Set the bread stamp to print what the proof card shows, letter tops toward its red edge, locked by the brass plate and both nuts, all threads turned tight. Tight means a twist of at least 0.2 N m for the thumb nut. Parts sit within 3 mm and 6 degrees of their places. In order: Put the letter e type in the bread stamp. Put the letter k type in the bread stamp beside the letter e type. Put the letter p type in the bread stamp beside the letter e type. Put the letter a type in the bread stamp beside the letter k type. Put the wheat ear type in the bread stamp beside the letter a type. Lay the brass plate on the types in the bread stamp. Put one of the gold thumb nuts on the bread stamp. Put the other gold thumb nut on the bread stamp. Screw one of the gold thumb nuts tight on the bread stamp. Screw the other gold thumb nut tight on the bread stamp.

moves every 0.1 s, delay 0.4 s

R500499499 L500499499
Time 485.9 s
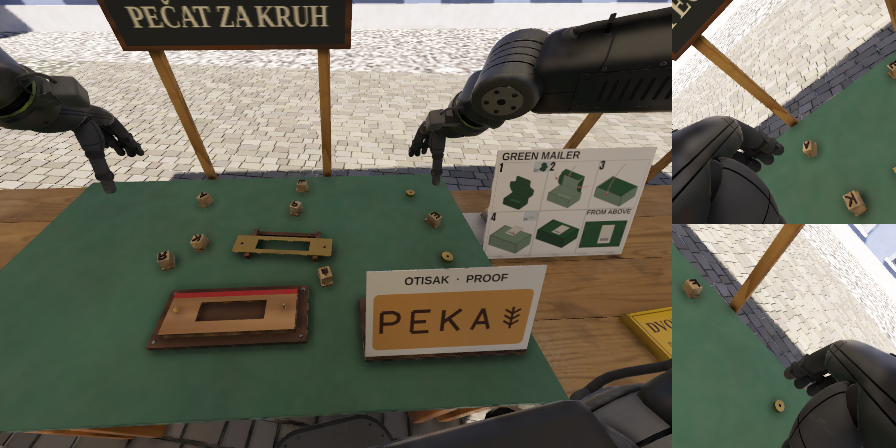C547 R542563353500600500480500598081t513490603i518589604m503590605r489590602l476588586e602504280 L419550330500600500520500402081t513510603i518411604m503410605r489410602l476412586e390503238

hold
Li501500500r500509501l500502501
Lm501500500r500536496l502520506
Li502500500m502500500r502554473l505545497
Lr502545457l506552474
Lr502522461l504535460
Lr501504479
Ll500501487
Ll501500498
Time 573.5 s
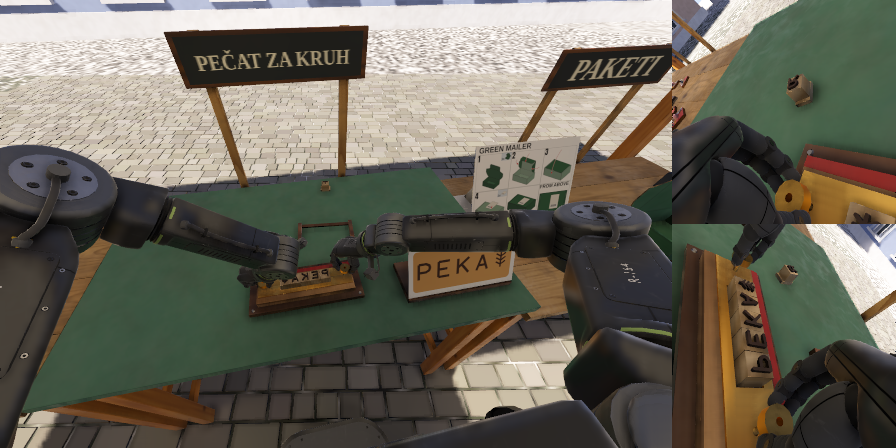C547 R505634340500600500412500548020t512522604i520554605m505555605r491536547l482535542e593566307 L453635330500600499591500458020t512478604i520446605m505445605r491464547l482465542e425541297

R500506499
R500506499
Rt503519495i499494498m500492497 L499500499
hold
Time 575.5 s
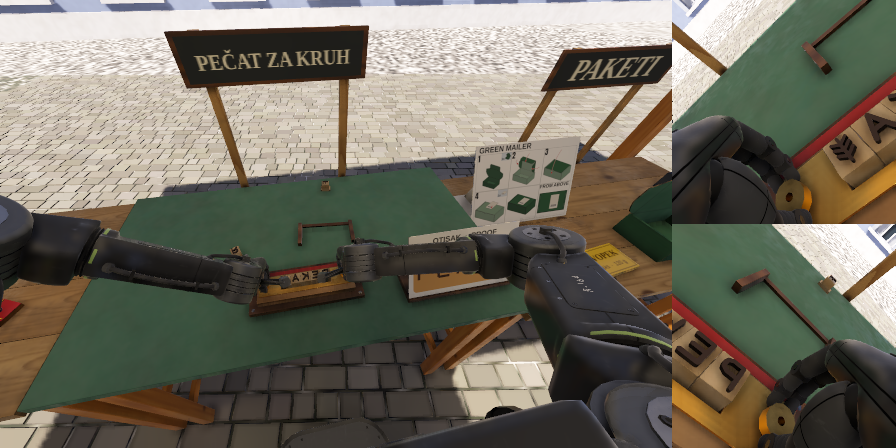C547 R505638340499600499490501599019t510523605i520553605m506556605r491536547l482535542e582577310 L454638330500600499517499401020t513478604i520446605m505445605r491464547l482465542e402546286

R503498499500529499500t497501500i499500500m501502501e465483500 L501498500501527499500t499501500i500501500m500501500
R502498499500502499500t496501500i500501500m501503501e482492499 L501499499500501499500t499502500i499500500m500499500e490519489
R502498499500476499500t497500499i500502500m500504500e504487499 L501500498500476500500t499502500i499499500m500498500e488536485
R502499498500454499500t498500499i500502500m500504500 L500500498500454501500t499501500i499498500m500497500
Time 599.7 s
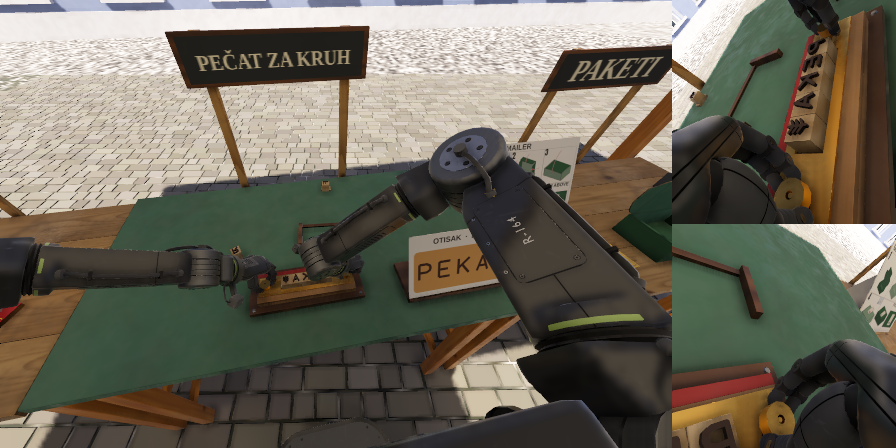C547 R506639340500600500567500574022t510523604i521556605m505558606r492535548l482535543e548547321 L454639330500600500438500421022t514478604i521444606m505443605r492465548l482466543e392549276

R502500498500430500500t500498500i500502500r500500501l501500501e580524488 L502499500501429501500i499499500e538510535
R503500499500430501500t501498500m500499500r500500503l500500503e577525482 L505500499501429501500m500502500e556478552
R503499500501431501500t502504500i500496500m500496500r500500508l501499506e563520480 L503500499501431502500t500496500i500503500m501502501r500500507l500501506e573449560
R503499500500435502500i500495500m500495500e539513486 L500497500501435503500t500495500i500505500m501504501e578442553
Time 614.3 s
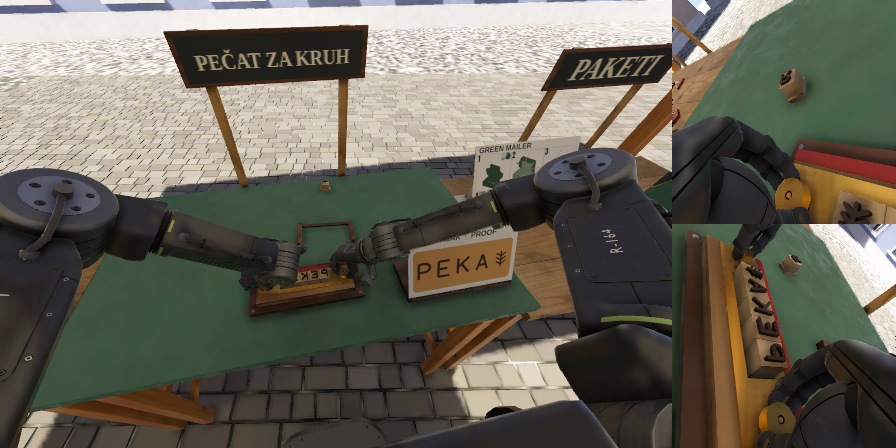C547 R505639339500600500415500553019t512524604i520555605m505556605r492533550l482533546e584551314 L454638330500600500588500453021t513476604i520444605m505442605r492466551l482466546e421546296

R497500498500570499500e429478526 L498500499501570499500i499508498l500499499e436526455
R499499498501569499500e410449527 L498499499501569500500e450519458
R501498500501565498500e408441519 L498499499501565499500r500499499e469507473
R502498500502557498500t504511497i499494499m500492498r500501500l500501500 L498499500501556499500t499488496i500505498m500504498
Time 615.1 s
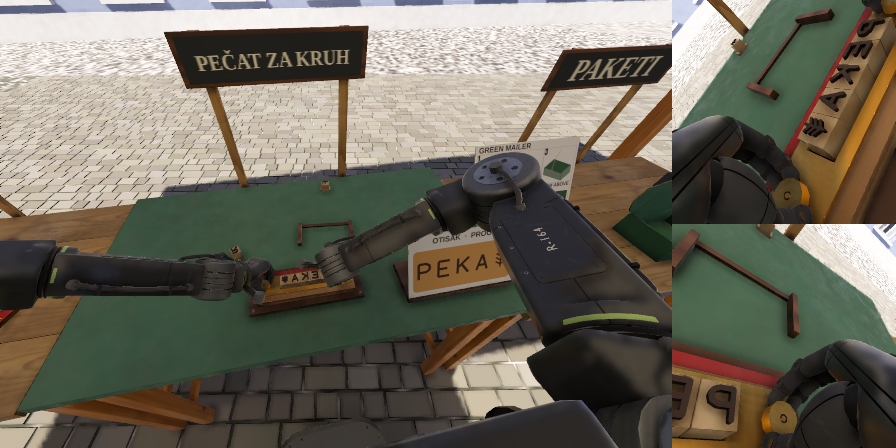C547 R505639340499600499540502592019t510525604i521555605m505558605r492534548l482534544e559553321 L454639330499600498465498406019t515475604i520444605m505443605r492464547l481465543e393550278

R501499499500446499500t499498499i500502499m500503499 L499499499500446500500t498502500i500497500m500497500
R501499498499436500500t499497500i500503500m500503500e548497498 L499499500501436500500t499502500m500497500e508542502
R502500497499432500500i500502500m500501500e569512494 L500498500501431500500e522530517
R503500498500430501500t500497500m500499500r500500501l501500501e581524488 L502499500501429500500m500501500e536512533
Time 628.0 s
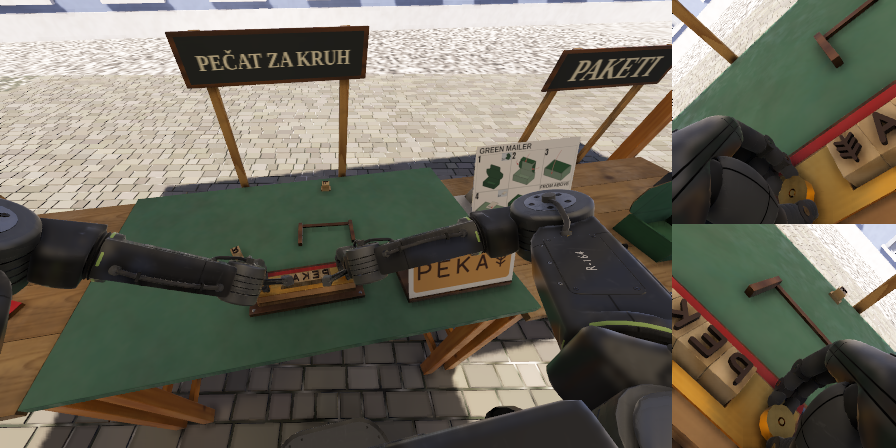C547 R505639340500600500485500599018t505524603i520553604m506556605r492533550l482534545e580567315 L454639330500600499522499402018t520475604i519443605m504445604r492466550l482467545e402549285

hold
Rt512519494i498493498m498488495r500501499 Lt493482494i498510497m500507497r500499499l500499500
Rt503506499i500497499m499496499r500501500 Lt497495498i500503499m500502499r500500499l500499500
Rt499499500i500499500m500501500r500500501 Lt500501500i500499500m500499500r500501500l500501500
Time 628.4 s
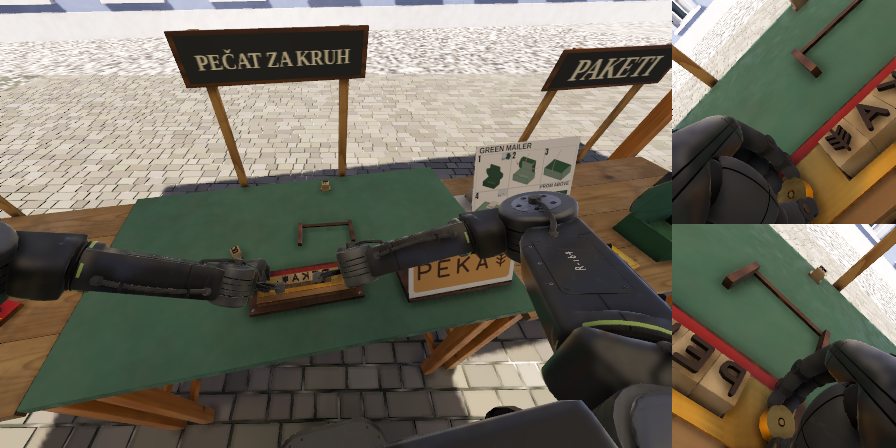C547 R505639340500600500492500600018t505524603i520553604m506556605r492534548l482534543e578567315 L454638330500600500514500401017t521474604i520444605m504445604r492466548l482466543e399550283

R500499498t499499500i500501500m501502500r500499501 Lt500501500i500498500m500498500r500501501l500501500
Rt500498500i500502500m501502500 L500499498t500501500i500498500m500498500
Rt500498500i500502500m500502500 Lt499502500i500497500m500497500
Rt502493500i500506500m500506500r500500501l500500501 Lt497507500i500494500m500494500r500500501l501500501
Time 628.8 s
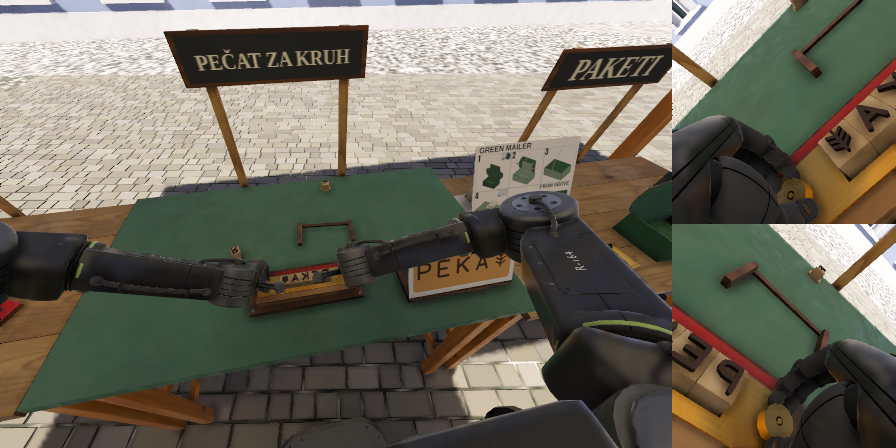C547 R505639340500600500492500600020t506523603i520554605m506557606r492535548l482534543e578567315 L453638330500600500515500401018t521475604i520444605m504445604r492465547l482465543e399550283

Rt505493501i499509500m499506500r500500503l500500503 Lt494508501m501493501r500500503l500500503
Rt506495501i499507500m499504500r500499503l500499502 Lt494507501m501496501r500501503
Ri500503500r500499503l501499504 Lt495503501i500499500r500501503l500501505
Rt503499500m499499499r500500502 Lt496501500r500500504
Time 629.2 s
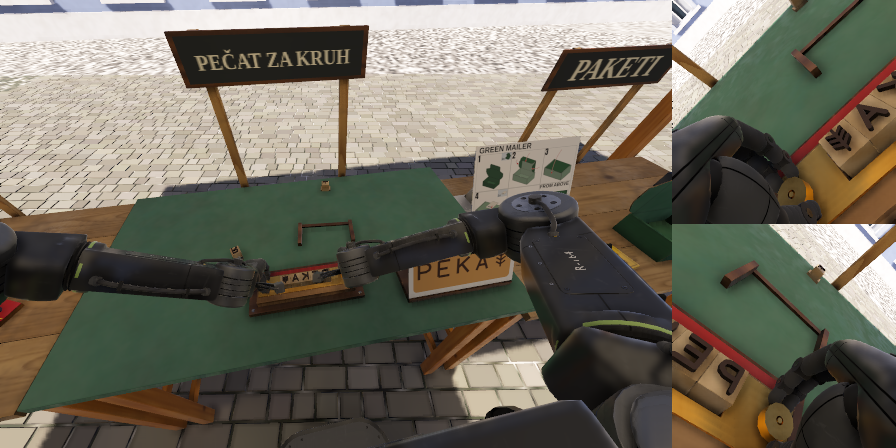C547 R505638340500600500493500600025t505521603i521557605m507560606r492534549l482534543e578567315 L453638330500600500514500401024t521477604i520441605m504442604r492466548l482466543e399550283

R500499499500501500500t502500500i500499500r500500502l500499503 L500499499500501500500e498503498
Rm500499500r500500502l500499502e496496502 Lm500499500r500499503e496506498
Rl500500502e496493503 L500500499l500500501
R500498499500499500500r500500501e496489504 L500499499e497508496
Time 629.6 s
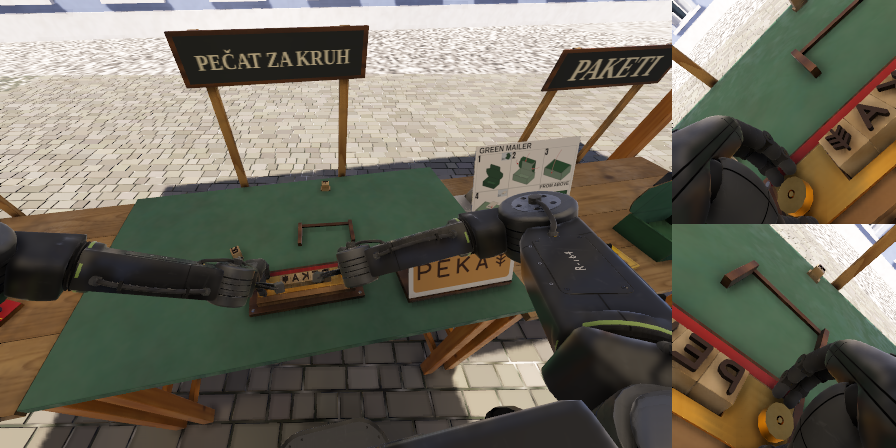C547 R505638340500600500493500600037t510515604i520564605m506565606r492533552l482533547e578567315 L453638330500600500514500401036t515485605i520436605m505437605r492467552l482467548e399550283

R500493499r500500501 L500493499
R501486499 L500486499
R504478498500499500500r500501501 L498478497
R509473498500497500500 L494473495
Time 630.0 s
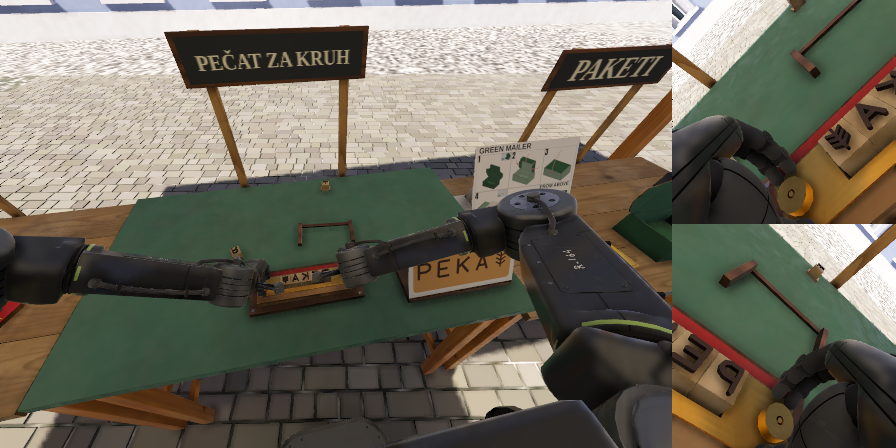C547 R505639340500600500494500600036t512515604i520564605m506563605r492533554l482533549e578567315 L453639330500600500513500401036t513485605i520436605m505436605r492466555l482467550e398552282

R520472495500493500500 L483471488500502500500
R532472493500489500500 L473472481500504500500e468488465
R544473490500486500500 L462473475500505500500e459493450
R549473489500485500500 L458473472500506500500e458500440
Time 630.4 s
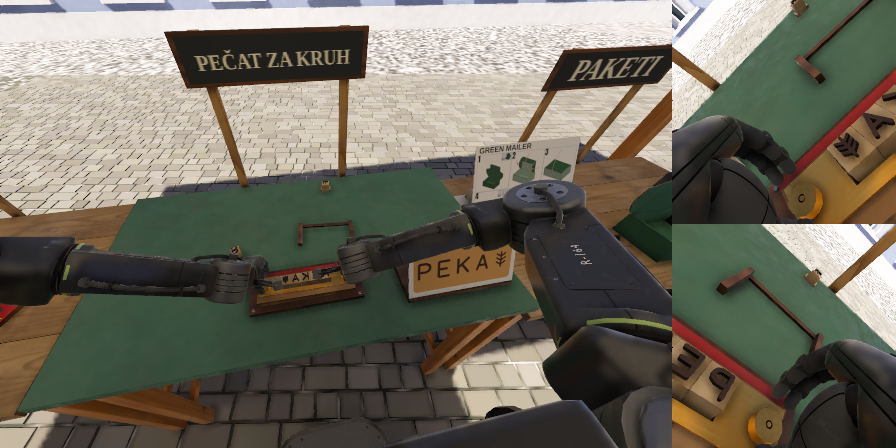C547 R506634339500600500492500600036t512515604i520563605m506563605r492533555l482533550e578563316 L453634329500600500513500401036t513485605i520436605m505436605r492466555l482467550e397551281

R547474489500486500500 L459474473500505500500
R541476491500488500500 L465476477500504500500
R532481493500492500500 L473481482
R523487495 L482487488499502501500
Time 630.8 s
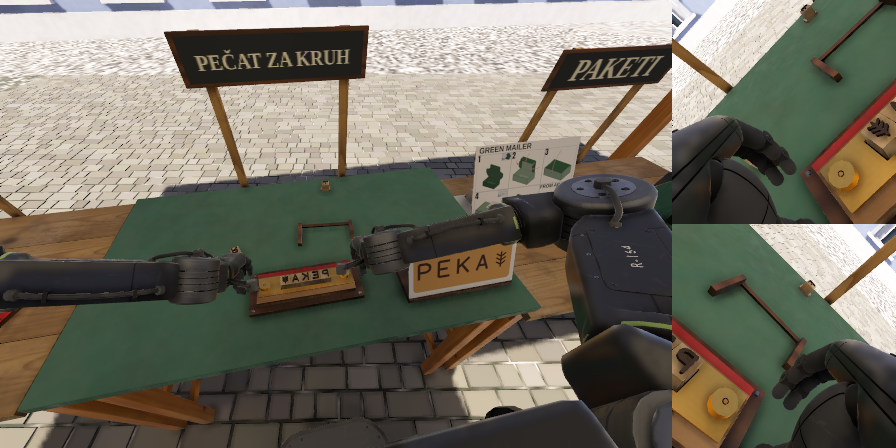C547 R517625337500600500480500598036t512515604i520563605m506563605r492534555l482533550e591557311 L444625323500600500509500400036t513485605i520436605m505436605r492466555l482467550e387547271

R513492497499498500500 L490493493
L495497497
L498499499500500500500
hold
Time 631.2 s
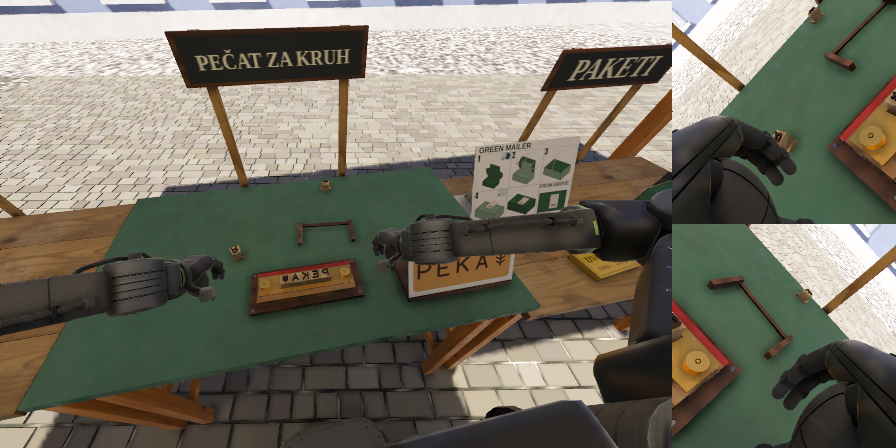C547 R530617335500600501468499595036t512515604i520563605m506563605r492534555l482533550e608551298 L433617317501600501505501400036t513485605i520436605m505436605r492466555l482467550e377545252

hold
hold
hold
L501499499
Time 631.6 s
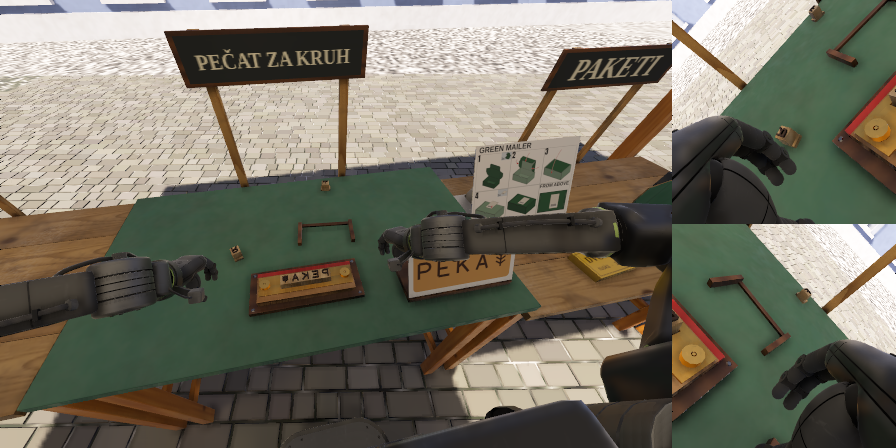C547 R532616335500600500466500594036t512515604i520563605m506563605r492534555l482533550e611551294 L431616315500600500504500400036t513485605i520436605m505436605r492466555l482467550e375545248

R501500500 L502499499
hold
hold
hold
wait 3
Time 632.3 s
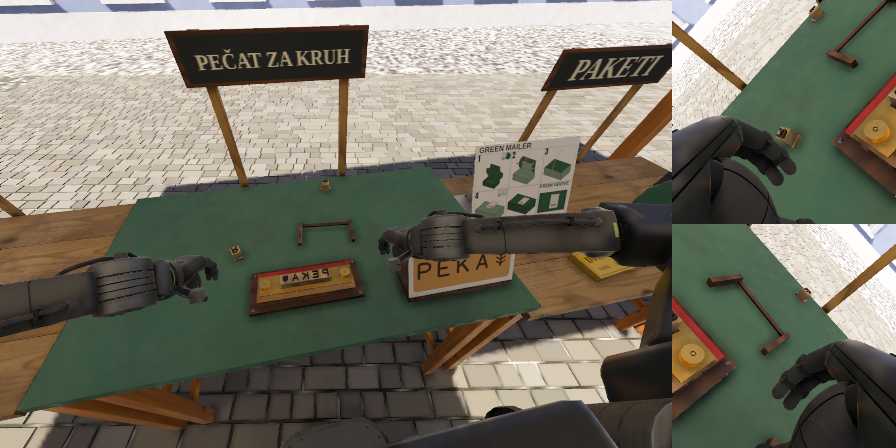C547 R532616335500600500466500594036t512515604i520563605m506563605r492534555l482533550e611551294 L431615315500600500504500400036t513485605i520436605m505436605r492466555l482467550e375545248

hold
hold
hold
hold
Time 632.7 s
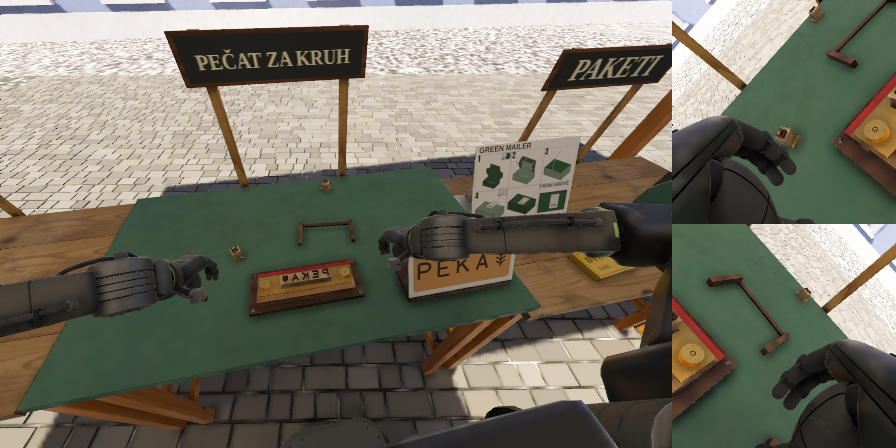C547 R532616335500600500466500594036t512515604i520563605m506563605r492534555l482533550e611551294 L431615315500600500504500400036t513485605i520436605m505436605r492466555l482467550e375545248

hold
hold
hold
hold
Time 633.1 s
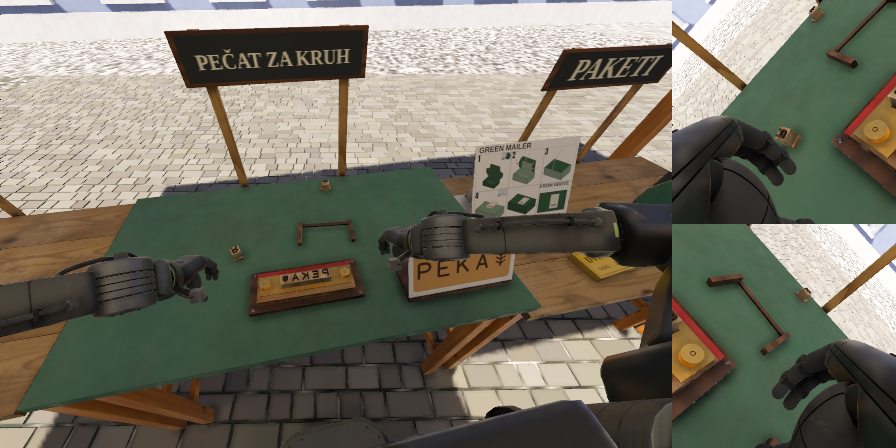C547 R532616335500600500466500594036t512515604i520563605m506563605r492534555l482533550e611551294 L431615315500600500504500400036t513485605i520436605m505436605r492466555l482467550e375545248

done
